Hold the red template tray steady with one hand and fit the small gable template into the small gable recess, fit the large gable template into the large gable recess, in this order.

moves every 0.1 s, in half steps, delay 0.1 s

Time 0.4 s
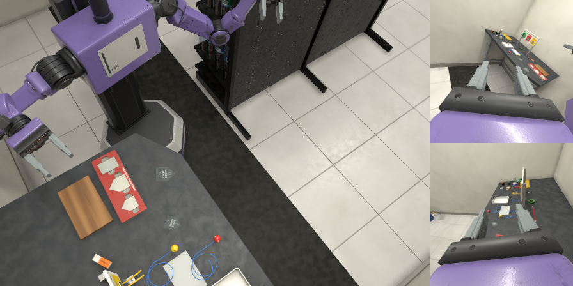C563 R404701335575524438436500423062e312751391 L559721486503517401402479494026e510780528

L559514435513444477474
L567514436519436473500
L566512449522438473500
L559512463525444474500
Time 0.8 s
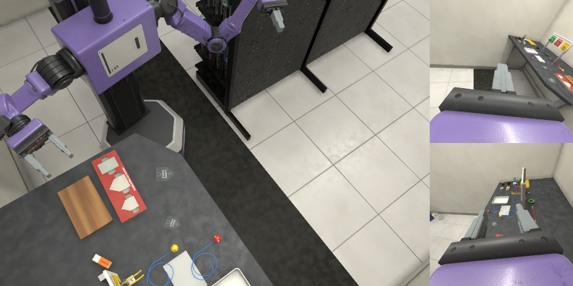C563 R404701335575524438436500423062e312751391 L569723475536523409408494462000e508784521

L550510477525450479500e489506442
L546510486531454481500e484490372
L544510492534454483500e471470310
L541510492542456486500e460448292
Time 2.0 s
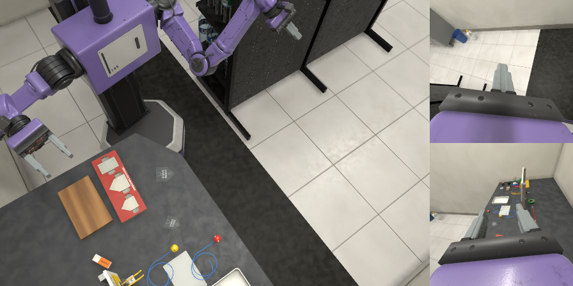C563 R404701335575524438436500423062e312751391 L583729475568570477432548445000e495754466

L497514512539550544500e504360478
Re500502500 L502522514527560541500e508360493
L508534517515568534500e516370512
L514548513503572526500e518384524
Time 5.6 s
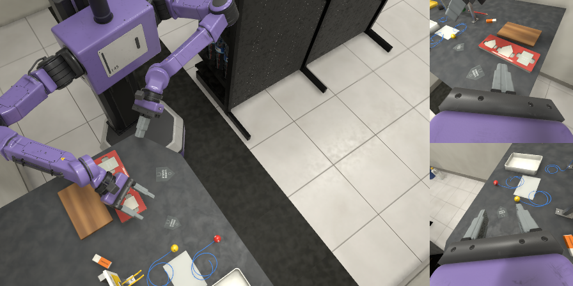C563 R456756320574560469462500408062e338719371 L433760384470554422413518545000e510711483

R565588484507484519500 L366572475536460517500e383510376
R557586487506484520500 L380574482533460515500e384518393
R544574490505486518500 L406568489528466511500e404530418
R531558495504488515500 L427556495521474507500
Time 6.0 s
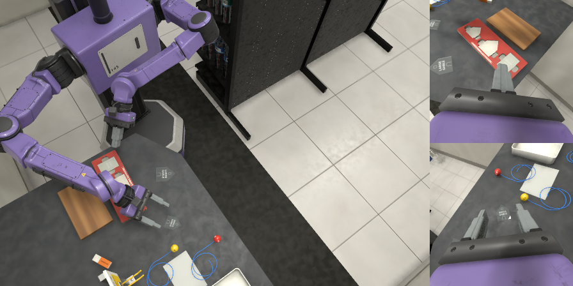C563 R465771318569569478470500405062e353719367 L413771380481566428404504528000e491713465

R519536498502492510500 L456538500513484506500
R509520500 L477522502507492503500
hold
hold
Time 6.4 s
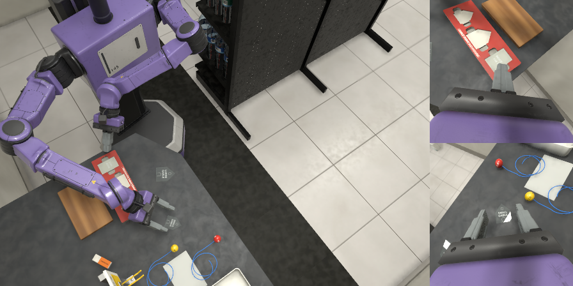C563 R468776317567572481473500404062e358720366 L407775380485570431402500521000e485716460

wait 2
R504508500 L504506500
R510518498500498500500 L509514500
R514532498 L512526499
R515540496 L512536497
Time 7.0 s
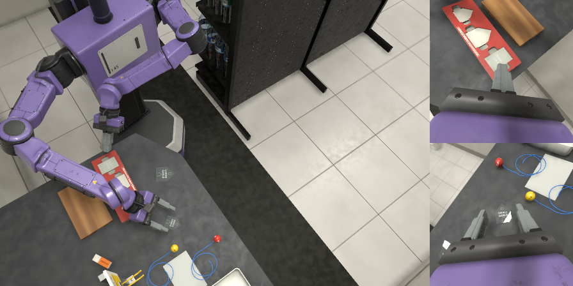C563 R468777317567572482474500403062e359721365 L408777380485571431402500521000e486716460

R512544497 L510540498e504524495
R507542499 L504536500e501526494
R503534499 L502528501
R502524501 L502520501
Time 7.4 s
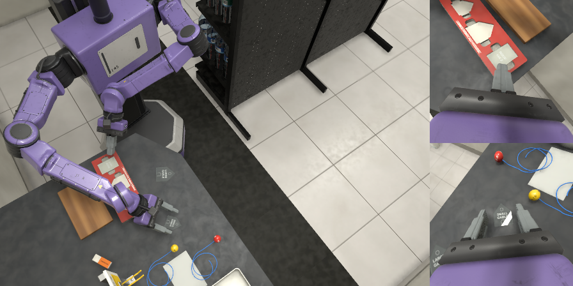C563 R470784317567572482474500403062e362724365 L409783380485571431402500521000e486720460

R502514501 L502514501
hold
hold
hold
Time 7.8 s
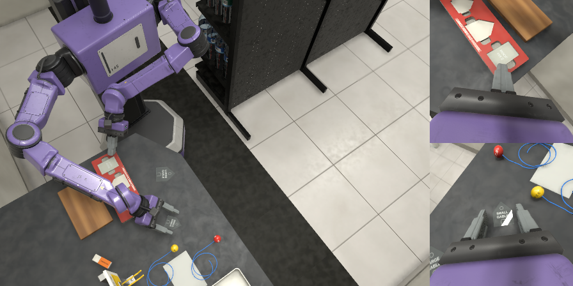C563 R471786317567572482474500403062e362725365 L410783380485570430402500521000e487720460

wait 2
R499502497500498500474 L500510500
L500508500
R496490498500500500500
R494478499502504501500
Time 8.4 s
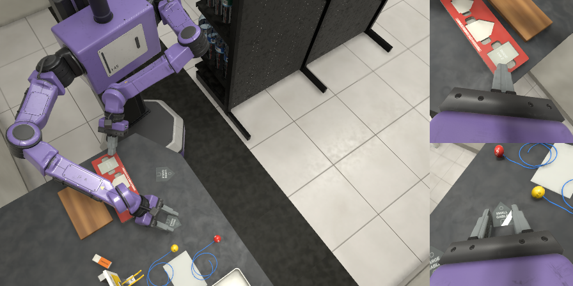C563 R470786317567572482475500403043e362725365 L410783380485570430402500521000e487720460

R485460504502522501500
R473452510501540503500
R463454514501560503490e476428520
R456462515502574505500e484430521
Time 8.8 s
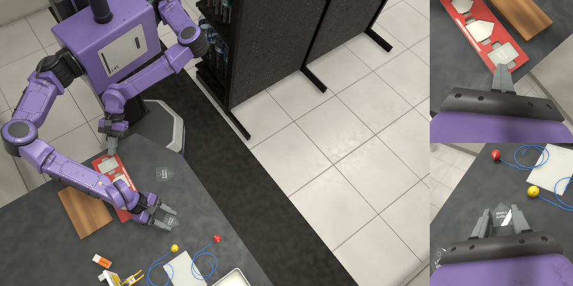C563 R468780318564572474463500407043e359717367 L410783380485570430402500521000e487720460

R452472513503584503500
R450476512503592503500
R448480511501598503500
R446484512501600503500
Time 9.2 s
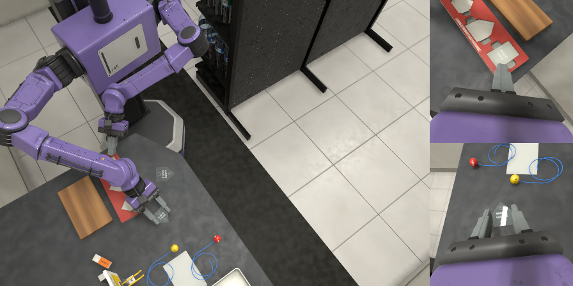C563 R460776321545574451426501433043e359707370 L410783380485570430402500521000e487720460

R445488514503602503500
R445492519504600502500
R444494520504602502500
R443498522504600502500
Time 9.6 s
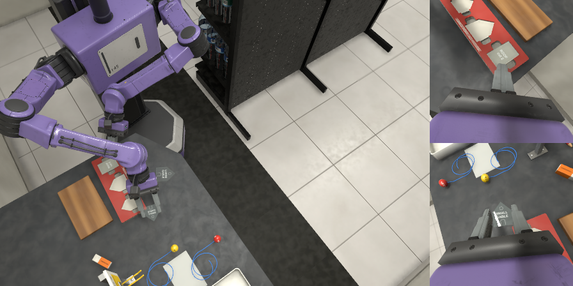C563 R451773323512575436402501482043e369700373 L410783380485570430402500521000e487720460

R443502524505602503500
R444504525506602501500
R444508527506602501500
R445514529504600500500
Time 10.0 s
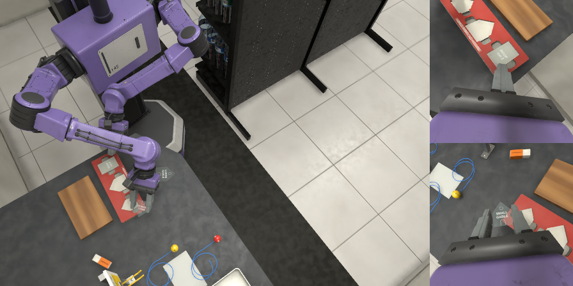C563 R442773327477577441407501538043e380699375 L410783380485570430402500521000e487720460

R446520530504592500500
R450528527503582499500
R461534522503562499500
R471536515503538499500
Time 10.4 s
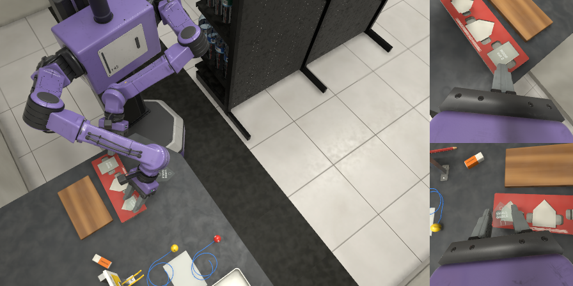C563 R433776331452578461437500578043e386702375 L410783380485570430402500521000e487720460

R485532509
R492524503
hold
R500508500
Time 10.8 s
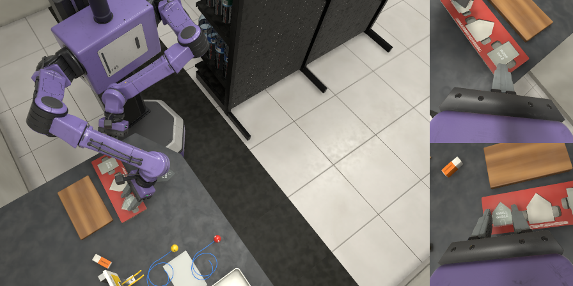C563 R430781333448579467447500585043e386704374 L410783380485570430402500521000e487720460

hold
hold
hold
hold
hold
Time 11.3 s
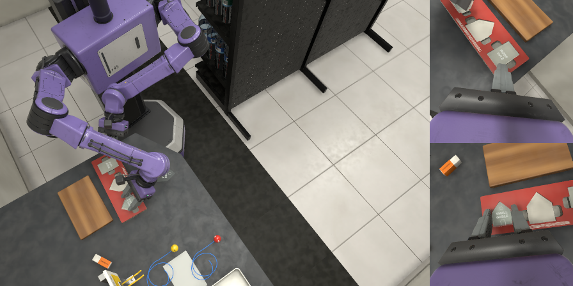C563 R430782333448579467446500584043e386704374 L410783380485570430402500521000e487720460

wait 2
R502498496
R501496494
R501500494
R500506496
R499510497
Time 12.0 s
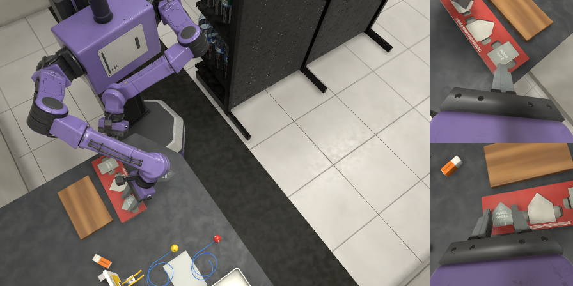C563 R431782332448579467446500584043e386704374 L410783380485570430402500521000e487720460

hold
R499506497499500502500
R497504497
R497506497495500506500
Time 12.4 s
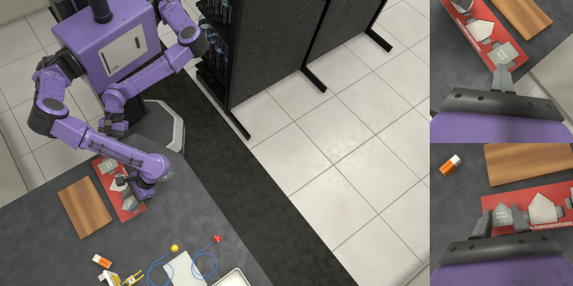C563 R430783332447578467447500584043e387705374 L410783380485570430402500521000e487720460

R499506497493500510500
R501506498491500514500
R503506499491500514500
R503506499493500510500
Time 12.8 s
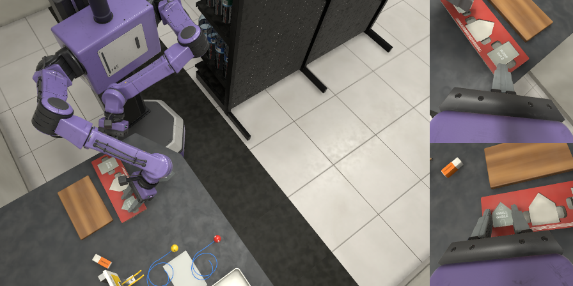C563 R430784332443574464447500585043e391705375 L410783380485570430402500521000e487720460

hold
hold
hold
R500502500500500500510
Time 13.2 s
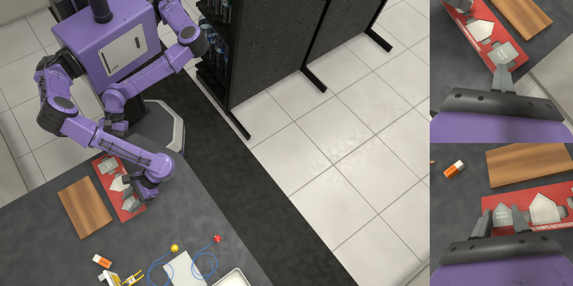C563 R430784332441571463447500585043e392706375 L410783380485570430402500521000e487720460

R500502500500500500507
R501500498
R503488499
R507476499500496500500
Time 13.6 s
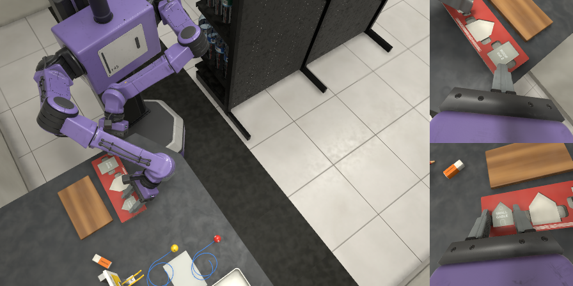C563 R431784332441571463447500585050e392705376 L410783380485570430402500521000e487720460

R518464499501478498500
R530458501501456498500
R540460503503432499500
R546468506503416499500
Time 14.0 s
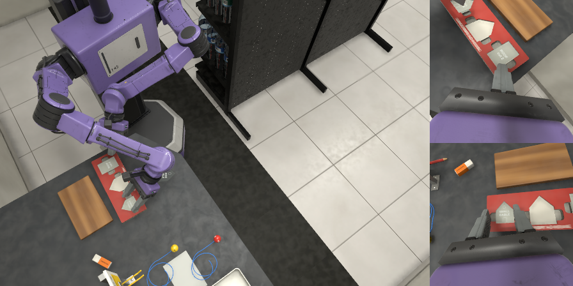C563 R434777332450572452432500573050e389700377 L410783380485570430402500521000e487720460

R549476509503406499500e437462502
R548482511503402499500
R547486517503402499500
R545490521503402499500
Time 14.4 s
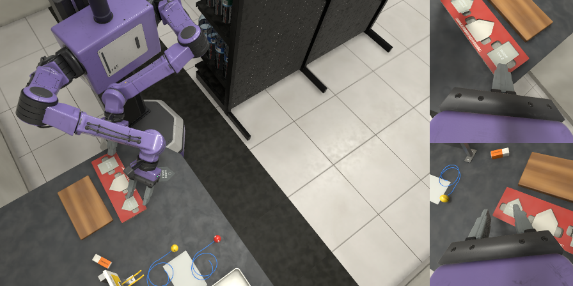C563 R442774334481573434404499528050e379695377 L410783380485570430402500521000e487720460

R544494525503400499500
R542496528503400499500
R539498531504400500500
R536498536504400500500
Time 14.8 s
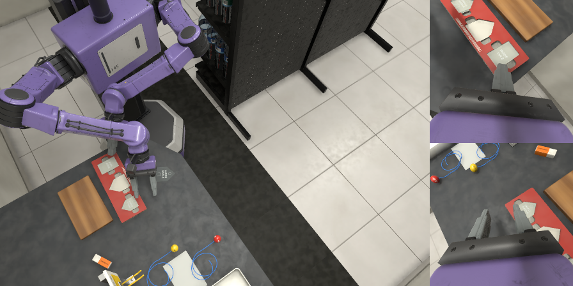C563 R449773339518574435404499473050e363697375 L410783380485570430402500521000e487720460

R534500540504400500500
R532502546502400501500
R528504548502400501500
R527506552502400501500
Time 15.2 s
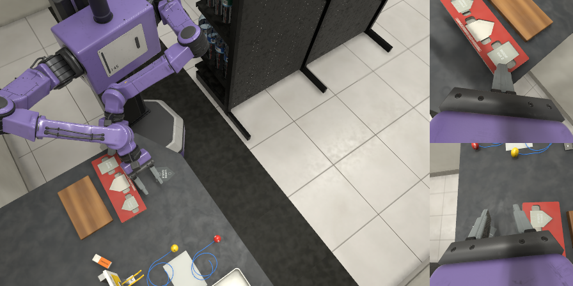C563 R454773346548575456433499426050e349704373 L410783380485570430402500521000e487720460

R524510557504400502500
R523512559502402501500
R519516559502412501500
R516518556502424501500
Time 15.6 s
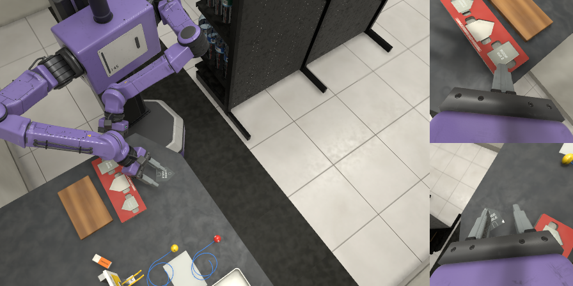C563 R458774356563576487482499402050e343709372 L410783380485570430402500521000e487720460

R510524544502446501500
R507526532503466499500
R503524517503484499500
R501516507
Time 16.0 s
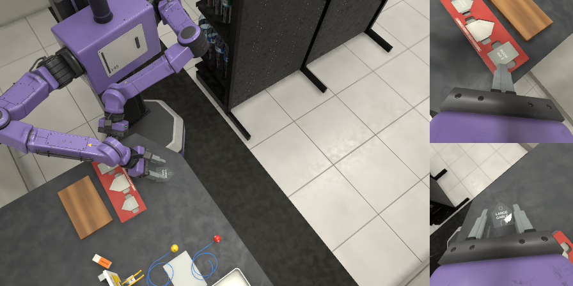C563 R460778362564576504507499400050e344713371 L410783380485570430402500521000e487720460

R500510500502498501500
hold
hold
hold
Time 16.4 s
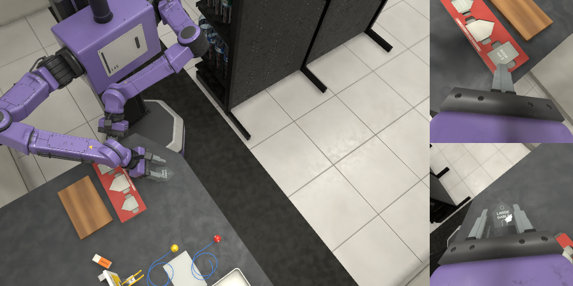C563 R460779362564577505507500400050e345714370 L410783380485570430402500521000e487720460

R500500500
hold
R500504500500500500523
R501510498
R503518497
R503526497
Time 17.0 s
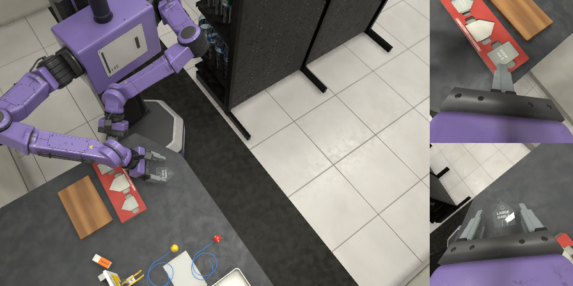C563 R460780362564577505507500400073e345714370 L410783380485570430402500521000e487720460

R503530497
R501532498
R501528498
R501522498
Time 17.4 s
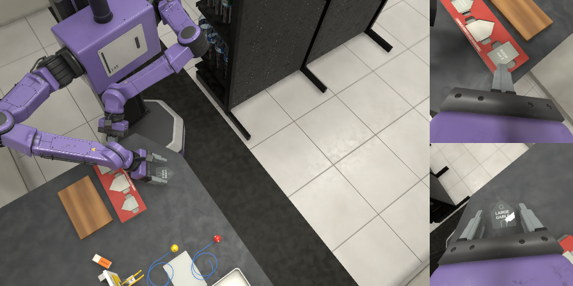C563 R460784362564577505507500400073e346715369 L410783380485570430402500521000e487720460

hold
hold
R500502500
hold
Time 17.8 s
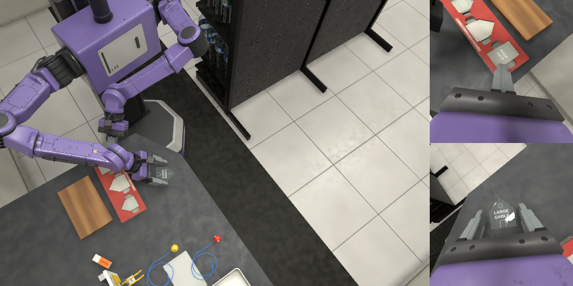C563 R460786362564577505507500400073e347715369 L410783380485570430402500521000e487720460

hold
R500502500500498500474
hold
hold
hold
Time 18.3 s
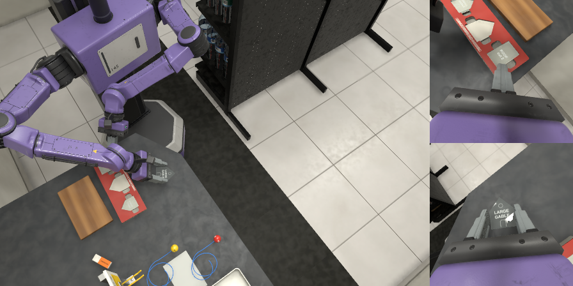C563 R460786362564577505508500400054e347716369 L410783380485570430402500521000e487720460

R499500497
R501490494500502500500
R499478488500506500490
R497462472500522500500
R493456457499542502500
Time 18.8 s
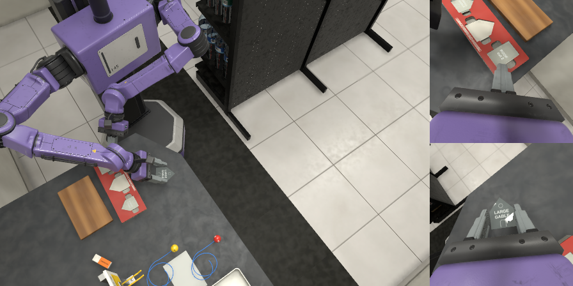C563 R460784361564577503505500400054e346715370 L410783380485570430402500521000e487720460

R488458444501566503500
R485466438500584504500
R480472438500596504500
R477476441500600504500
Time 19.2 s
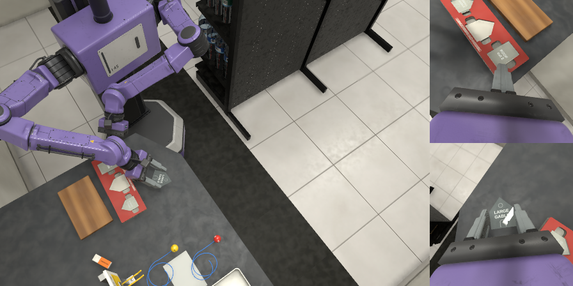C563 R458778352559578478465500406054e347706372 L410783380485570430402500521000e487720460

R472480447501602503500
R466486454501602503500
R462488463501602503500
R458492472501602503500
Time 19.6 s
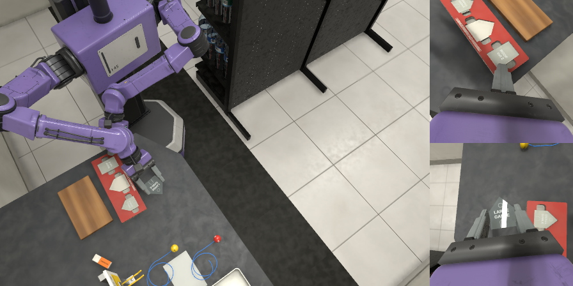C563 R453775344537579452420500439054e355698375 L410783380485570430402500521000e487720460

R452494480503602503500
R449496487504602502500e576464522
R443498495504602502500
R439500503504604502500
